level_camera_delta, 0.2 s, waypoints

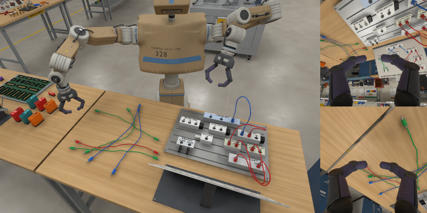R -493 728 767, 1 100 0, 88 -1 47, 27, tips 0 -22 130, 0 21 131. L 235 567 752, -31 88 -35, 74 0 -67, 30, tips 0 24 130, 0 -23 131. Base. Camera 871, -3 68 73, 100 4 0

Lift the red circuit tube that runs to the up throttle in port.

R499501500500500500499t500500500i500500500 L499500500500500500499t500500500i500500500 B500452557
